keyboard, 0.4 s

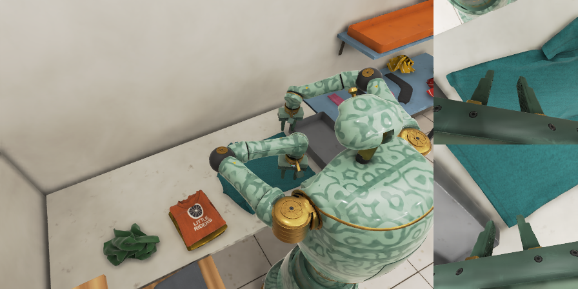R 288 1012 974, -3 100 1, -100 -3 0, 37. L 245 1001 681, -1 100 0, -99 -1 14, 40. Base. Camera 1914, -5 75 66, 100 6 0

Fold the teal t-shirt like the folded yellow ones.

R> d11 s23 k1 e10 l1 L> a37 r1 s16 e11 l1
